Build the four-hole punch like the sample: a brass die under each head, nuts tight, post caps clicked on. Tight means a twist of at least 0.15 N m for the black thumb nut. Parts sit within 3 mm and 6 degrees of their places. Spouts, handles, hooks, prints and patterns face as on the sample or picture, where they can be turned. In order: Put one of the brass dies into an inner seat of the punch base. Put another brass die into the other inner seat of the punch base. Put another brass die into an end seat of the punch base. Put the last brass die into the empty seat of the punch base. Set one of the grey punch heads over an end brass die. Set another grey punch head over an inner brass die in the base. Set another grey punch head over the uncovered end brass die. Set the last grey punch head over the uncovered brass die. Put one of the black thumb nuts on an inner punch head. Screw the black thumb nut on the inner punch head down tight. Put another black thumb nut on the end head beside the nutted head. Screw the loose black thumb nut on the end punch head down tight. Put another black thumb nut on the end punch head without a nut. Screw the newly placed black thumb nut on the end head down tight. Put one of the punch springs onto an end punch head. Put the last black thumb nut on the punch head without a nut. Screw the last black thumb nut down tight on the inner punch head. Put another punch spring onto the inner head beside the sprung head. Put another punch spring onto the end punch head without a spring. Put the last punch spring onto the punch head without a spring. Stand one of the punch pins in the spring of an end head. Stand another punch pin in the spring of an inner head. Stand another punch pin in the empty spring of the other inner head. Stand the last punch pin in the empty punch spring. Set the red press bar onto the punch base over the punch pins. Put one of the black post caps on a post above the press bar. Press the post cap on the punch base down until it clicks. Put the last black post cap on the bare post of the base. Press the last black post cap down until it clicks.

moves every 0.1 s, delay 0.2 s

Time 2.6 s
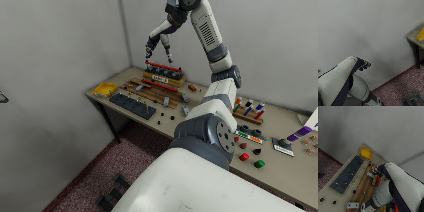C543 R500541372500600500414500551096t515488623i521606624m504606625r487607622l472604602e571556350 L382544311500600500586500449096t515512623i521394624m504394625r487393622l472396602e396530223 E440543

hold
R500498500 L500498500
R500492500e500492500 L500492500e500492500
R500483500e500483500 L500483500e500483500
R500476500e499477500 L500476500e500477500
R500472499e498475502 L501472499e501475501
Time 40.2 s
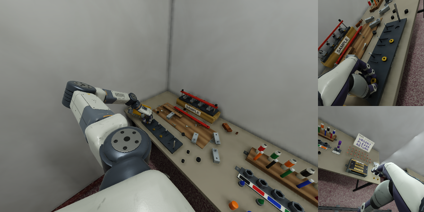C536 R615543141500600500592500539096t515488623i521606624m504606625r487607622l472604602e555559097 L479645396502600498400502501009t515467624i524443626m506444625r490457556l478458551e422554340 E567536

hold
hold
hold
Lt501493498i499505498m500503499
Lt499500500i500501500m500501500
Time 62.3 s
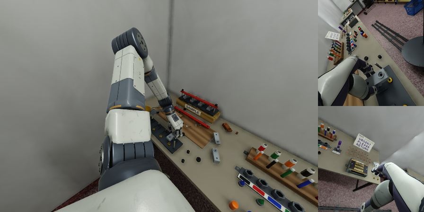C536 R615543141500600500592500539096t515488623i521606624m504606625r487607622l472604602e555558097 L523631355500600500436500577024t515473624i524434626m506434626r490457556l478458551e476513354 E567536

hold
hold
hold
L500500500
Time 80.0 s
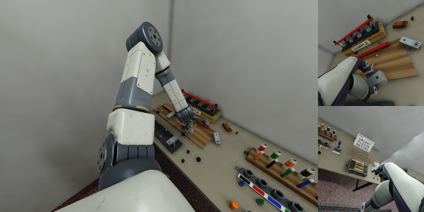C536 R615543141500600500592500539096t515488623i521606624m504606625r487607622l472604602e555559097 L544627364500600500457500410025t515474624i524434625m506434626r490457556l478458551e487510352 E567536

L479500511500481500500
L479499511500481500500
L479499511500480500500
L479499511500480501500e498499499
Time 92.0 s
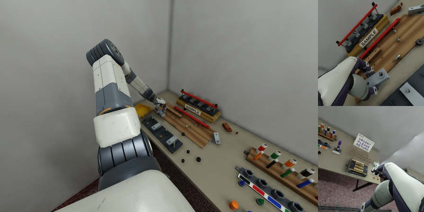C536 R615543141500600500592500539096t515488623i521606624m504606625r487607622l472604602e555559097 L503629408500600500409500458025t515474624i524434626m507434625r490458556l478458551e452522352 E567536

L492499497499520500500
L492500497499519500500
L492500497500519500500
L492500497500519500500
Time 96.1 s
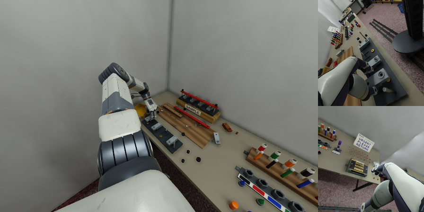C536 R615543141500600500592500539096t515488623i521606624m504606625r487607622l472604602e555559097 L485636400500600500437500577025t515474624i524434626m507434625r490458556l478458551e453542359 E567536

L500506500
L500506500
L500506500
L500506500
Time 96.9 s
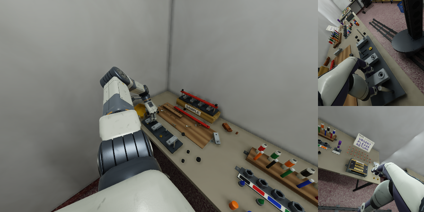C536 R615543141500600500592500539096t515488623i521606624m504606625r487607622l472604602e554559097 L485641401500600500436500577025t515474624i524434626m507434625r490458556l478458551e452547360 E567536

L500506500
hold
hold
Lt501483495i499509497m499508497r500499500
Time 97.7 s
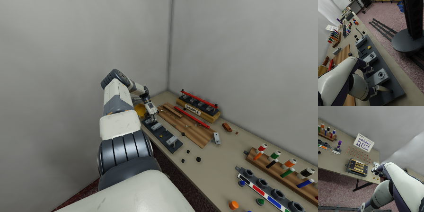C536 R615543141500600500592500539096t515488623i521606624m504606625r487607622l472604602e555559097 L485643401500600500436500577027t515475624i524434625m507434625r490457556l478458551e452549360 E567536

Lt500504500i500493500m500494500r500501504l501502502
Lt500502500i500496500m500496500l500501503
Lr500501507l501502506
hold
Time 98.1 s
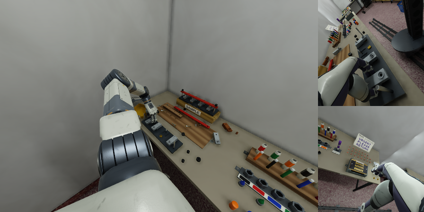C536 R615543141500600500592500539096t515488623i521606624m504606625r487607622l472604602e555559097 L485643401500600500436500577037t515479624i524427625m507428625r490459559l478460553e452549360 E567536

Lr500500504l500500503
L500498500r500500502l500500502
L500492500r500500502l500500502
L502484499t500502500i500498500m500498500
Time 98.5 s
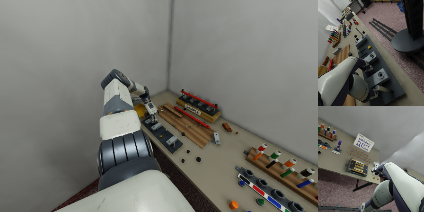C536 R615543141500600500592500539096t515488623i521606624m504606625r487607622l472604602e555559097 L485643401500600500436500577037t515479624i524427625m507427625r490460564l478460558e452549360 E567536

L512475496500499499500r500500501
L524471492501498499500
L539476487501496499500
L549486483501494498500
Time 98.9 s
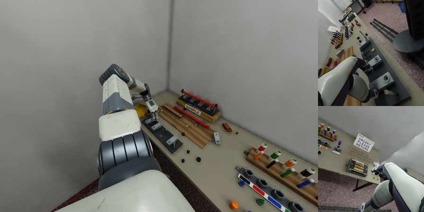C536 R615543141500600500592500539096t515488623i521606624m504606625r487607622l472604602e555559097 L490634399500600501435500576041t514481624i524425625m507426625r490460566l478461559e453540359 E567536

L553493481502492497500
L552496482503490497500
L553497482503489497500
L552498482503488496500
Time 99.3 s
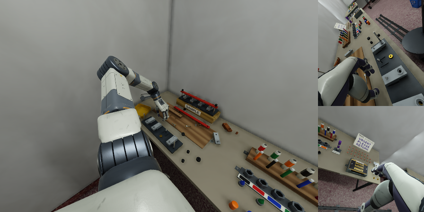C536 R615543141500600500592500539096t515488623i521606624m504606625r487607622l472604602e555559097 L511629392503600504428500569041t514481624i524425625m507425625r490460566l478461559e454535358 E567536

L554498481504487496500
L553499481504487496500
L553499481504487496500
L553500482505486497500
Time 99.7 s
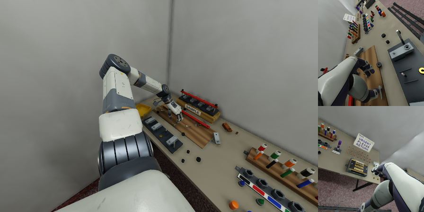C536 R615543141500600500592500539096t515488623i521606624m504606625r487607622l472604602e555559097 L533629384506599510417500555041t514481624i524425625m507425625r490460566l478461559e457534359 E567536

L553501483506486497500
L553501482505486497500
L553502482505487497500
L554503481505488498500
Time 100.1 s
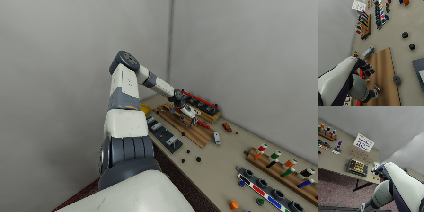C536 R615543141500600500592500539096t515488623i521606624m504606625r487607622l472604602e555559097 L555629377507598518407500538041t514481624i524425625m507425625r490460566l478461559e470529360 E567536

L555504481505488498500
L555505481504489498500
L554507482504490498500
L553509482504492499500
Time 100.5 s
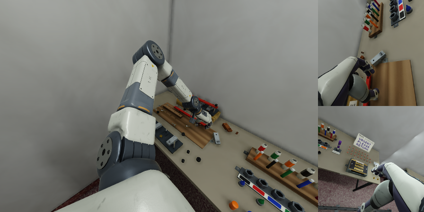C536 R615543141500600500592500539096t515488623i521606624m504606625r487607622l472604602e554559097 L577630369506597525402500522041t514481624i524425625m507425625r490460566l478461559e498521357 E567536

L545511484503494499500
L538513487502496499500e542511484
L524514492501497499500e524515494
L512513496e511514500
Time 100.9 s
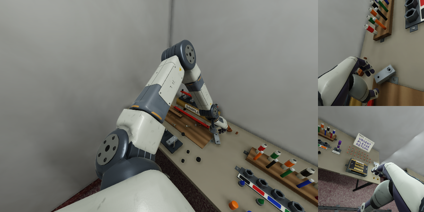C536 R615543141500600500592500539096t515488623i521606624m504606625r487607622l472604602e554558097 L596634363504595529401501512041t514481624i524425625m507425625r490460566l478461559e521522348 E567536

L504508499e503509503
Le500504502
hold
hold
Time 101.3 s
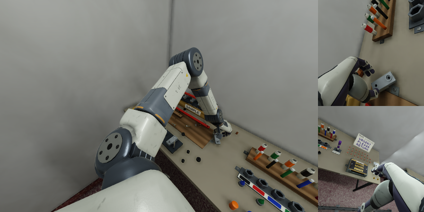C536 R615543141500600500592500539096t515488623i521606624m504606625r487607622l472604602e555559096 L599638361504595530401501511041t514481624i524425625m507425625r490460566l478461559e525526348 E567536

hold
L500506500501501499500
L500513500501502498500
L500517501501502498500
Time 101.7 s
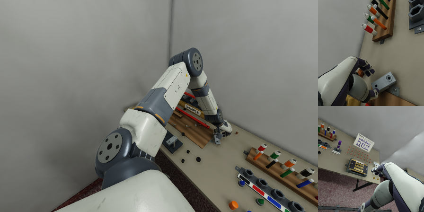C536 R615543141500600500592500539096t515488623i521606624m504606625r487607622l472604602e554559097 L600639361505595530401502511041t514481624i524425625m507425625r490460566l478461559e524527349 E567536

L500515501t501495500i500505500m500505500e505511501
L499510500e510503495
L500505499t501500500i500505500m500505500e508500495
L500502499t500502500i500505500m500505500e504499497
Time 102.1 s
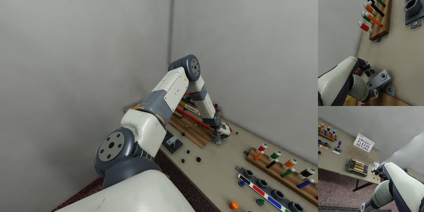C536 R615543141500600500592500539096t515488623i521606624m504606625r487607622l472604602e555559096 L599645361507595531401503513035t515478624i524429625m507429625r490460566l478461559e526532349 E567536

Li500505500m500505500
Li500505500m500506500
Li500506500m500506500
Li500506500m500506500
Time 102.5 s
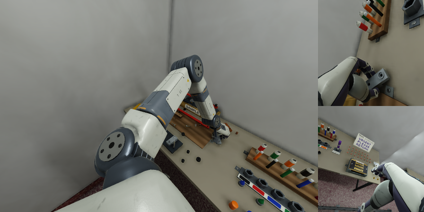C536 R615543141500600500592500539096t515488623i521606624m504606625r487607622l472604602e555559097 L599645361507595531401503513031t515480624i524435626m507435626r490460566l478461559e527532349 E567536

Li500504500m500499500
Lt501489499i499504499m499503498r500500499
Lt502480496i498507497m499507496r500500497l501500497
Lt502475494i498510496m499511495
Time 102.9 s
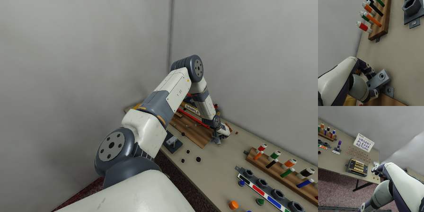C536 R615543141500600500592500539096t515488623i521606624m504606625r487607622l472604602e554559097 L599645361507595531401503513028t515480624i524438626m506438625r490460566l478461559e527532349 E567536

Lr500500497
Lt502476494i498513496m500512496r500500497l501500498
Ll501500498
Lr500500497l500500498
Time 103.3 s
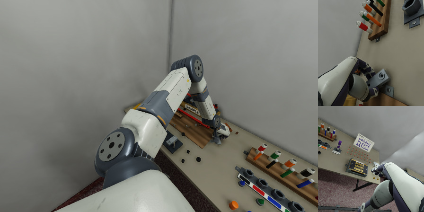C536 R615543141500600500592500539096t515488623i521606624m504606625r487607622l472604602e554559097 L599645361507595531401503513025t515478624i524438625m506438625r490460562l479461556e527532349 E567536

L500499500
L500492500m499512495r500499497l500500498
L498483500500501500500
L489472501499503500500
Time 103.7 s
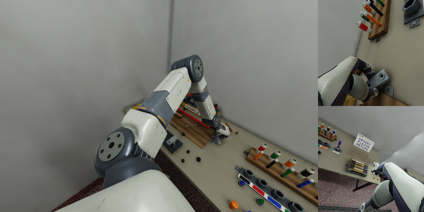C536 R615543141500600500592500539096t515488623i521606624m504606625r487607622l472604602e554559096 L599644361507595531401503513025t515478624i524439626m507439626r490460559l479460554e527531349 E567536

L478465503498505500500i498512496r500499498l500499499
L464469504497507501500
L454477505496509501500
L449486506495512502500r499499499l500499499
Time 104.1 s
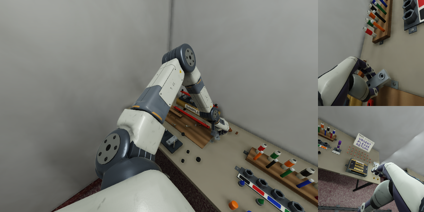C536 R615543141500600500592500539096t515488623i521606624m504606625r487607622l472604602e554559097 L591632362509596528402503520025t515478624i524439626m507439626r490458557l478460552e513522352 E567536

L450490507495513502500
L450493506495514503500
L450495506494514504500
L450497505494514504500
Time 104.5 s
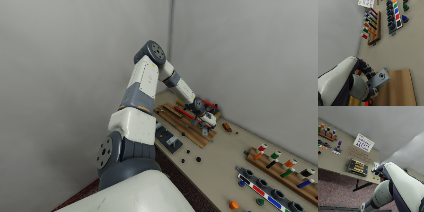C536 R615543141500600500592500539096t515488623i521606624m504606625r487607622l472604602e554559096 L570627364511597520407503537025t515478624i524439626m507439626r490458556l478459551e485524359 E567536

L451498506495514504500
L451499506495515504500
L451499507495515505500
L450499506495514505500
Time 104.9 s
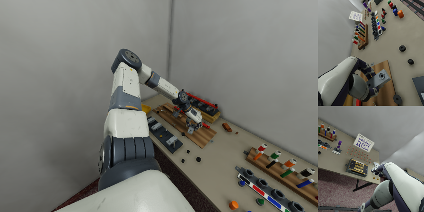C536 R615543141500600500592500539096t515488623i521606624m504606625r487607622l472604602e555559097 L550626366509599511416502555025t515478624i524439626m507439626r490458556l478459551e463531360 E567536

L449500507496513505500
L447502507497512505500
L447503507497510505500
L452504507498508504500
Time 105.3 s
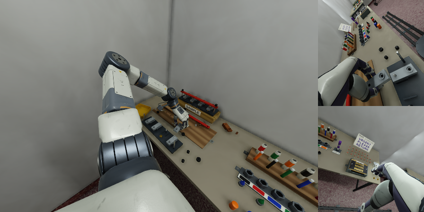C536 R615543141500600500592500539096t515488623i521606624m504606625r487607622l472604602e554559097 L529627368505600503429501570025t515478624i524439626m507439626r490458556l478459551e454530357 E567536

L459506506498506503500
L472507504499504503500
L483507502
L493504501500501501500
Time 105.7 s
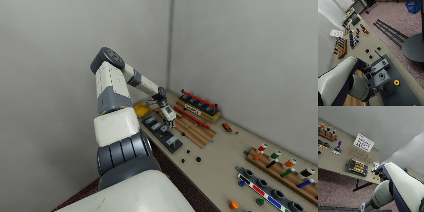C536 R615543141500600500592500539096t515488623i521606624m504606625r487607622l472604602e555559097 L512629370501600500435501576025t515478624i524439626m507439626r490458556l478459551e451527354 E567536

hold
L500500500
hold
hold
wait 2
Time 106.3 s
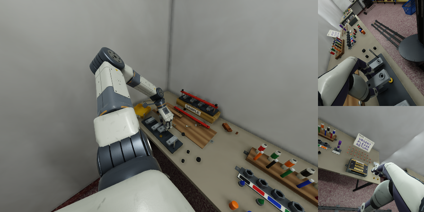C536 R615543141500600500592500539096t515488623i521606624m504606625r487607622l472604602e554559097 L511630370500600500436500577025t515478624i524439626m507439626r490458556l478459551e451528355 E567536

L501501499
L502503497
L502504497
L501505499
L500506501
L500506501
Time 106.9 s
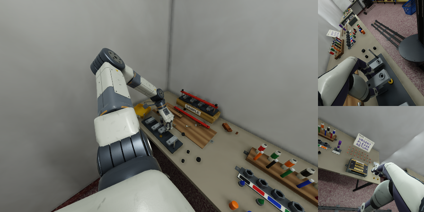C536 R615543141500600500592500539096t515488623i521606624m504606625r487607622l472604602e554559097 L511632369500600500436500577025t515478624i524439626m507439626r490458556l478459551e451529355 E567536

L500506500
L499505499
L499505499
L499506499
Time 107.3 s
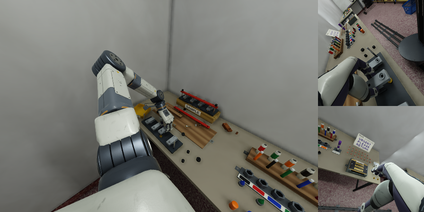C536 R615543141500600500592500539096t515488623i521606624m504606625r487607622l472604602e554559097 L511635369500600500436500577025t515478624i524439626m507439626r490458556l478459551e452531356 E567536

L499506499
L500506500
L500506500
L500506500
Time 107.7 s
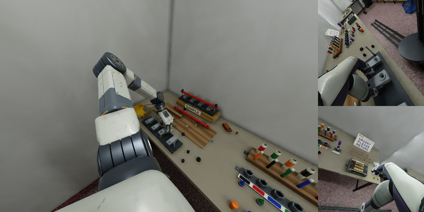C536 R615543141500600500592500539096t515488623i521606624m504606625r487607622l472604602e554559097 L511637369500600500436500577025t515478624i524439626m507439625r490458556l478459551e452532356 E567536

L500505500
L500505500
L500506500
L500506500
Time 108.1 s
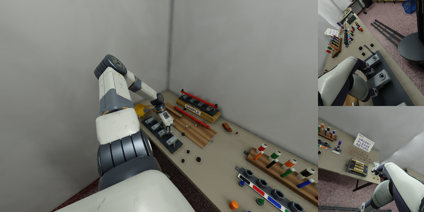C536 R615543141500600500592500539096t515488623i521606624m504606625r487607622l472604602e554559097 L511640369500600500436500577025t515478624i524439626m507439625r490458556l478459551e452535357 E567536

L500506500
L500505500
hold
hold
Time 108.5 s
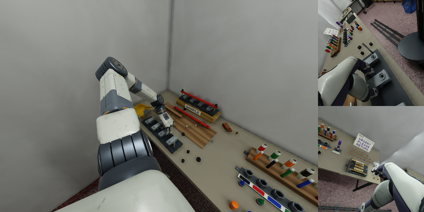C536 R615543141500600500592500539096t515488623i521606624m504606625r487607622l472604602e554559097 L511642369500600500436500577024t515478625i524439626m507439625r490458556l478459551e452537358 E567536

hold
L500501501t503478494i498510497m499511496r500499500
Lt501490498i499504499m499505498
Lt500501500i500499500m500499500r500501500
Lt500503500i500497500m500497500r500501500
Lt500504500i500495500m501495500
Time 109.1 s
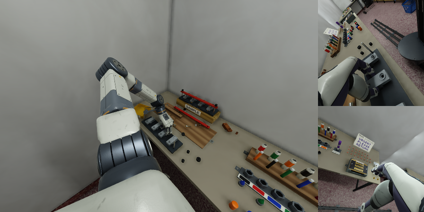C536 R615543141500600500592500539096t515488623i521606624m504606625r487607622l472604602e555559097 L511642369500600500436500577026t515479625i524438626m506439625r490457556l478459551e452537358 E567536

Lt500510500i500484500m500485500r500501502l501501502
Lt500506500i500487500r500501506l501502505
Lt500500499m500491500r500501506l500501504
Lt500496500i500499500m500498500r500500503
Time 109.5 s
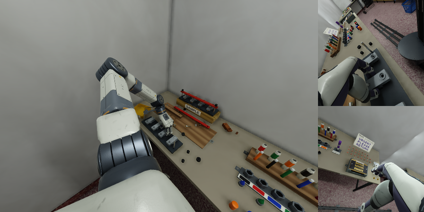C536 R615543141500600500592500539096t515488623i521606624m504606625r487607622l472604602e554559097 L511642369500600500436500577044t515486625i524427626m507428625r490459557l478459552e452537358 E567536

Lr500500502l500500502
Lr500500502
Lt500499500
Lr500500502l501500502
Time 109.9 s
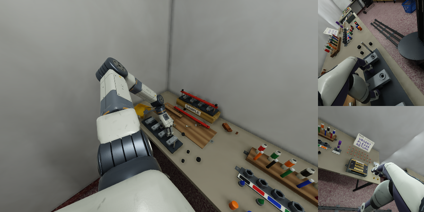C536 R615543141500600500592500539096t515488623i521606624m504606625r487607622l472604602e554559097 L511642369500600500436500577045t515484625i524424626m507423625r490459563l478460557e452537358 E567536

Lr500500502
L500499500r500500502
L500494500i500500499l500500501
L500488500
L500484500
L500483499
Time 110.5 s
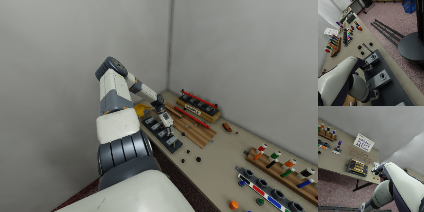C536 R615543141500600500592500539096t515488623i521606624m504606625r487607622l472604602e554559096 L511640370500600500436500577045t515483624i524424625m507423625r490459566l478460559e452535357 E567536

L500487500
hold
hold
hold
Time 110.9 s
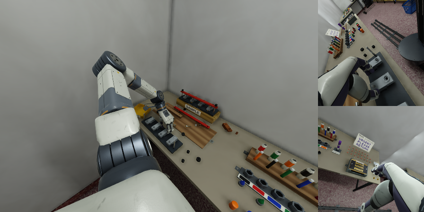C536 R615543141500600500592500539096t515488623i521606624m504606625r487607622l472604602e554559097 L511635370500600500436500577045t515483624i524424625m507423625r490459566l478460559e452531356 E567536

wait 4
L500501500i500499501
Lt500504501i499494502m499507497
Lt500514501i496484501m498522485
Lt500523500i493477499m499531465
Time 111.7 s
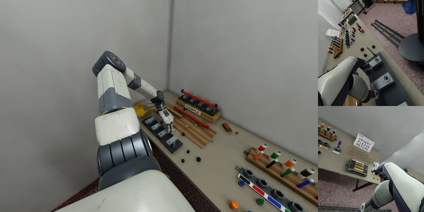C536 R615543141500600500592500539096t515488623i521606624m504606625r487607622l472604602e554559097 L511635369500600500436500577045t515483625i524423626m507423625r490459566l478460559e452531356 E567536

Lt500524498i494478497m501523458
Li495487497m501510467
Lm501503487
Lm500501494
